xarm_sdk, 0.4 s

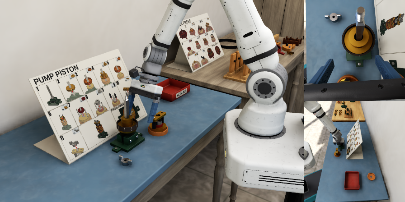R 474 -16 94, 19 38 -91, 90 -44 0, 90. Base. Camera 259 999 647, 15 -89 -43, -99 -17 0
arm.set_servo_cartesian([474.2, -16.2, 93.8, 179.8, -24.9, 63.9])
arm.set_gripper_position(693)
base.move(0.0, 0.0, 0.0)

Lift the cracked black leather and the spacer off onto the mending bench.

arm.set_servo_cartesian([506.7, 20.7, 87.6, 179.6, -25.2, 63.9])
arm.set_gripper_position(485)
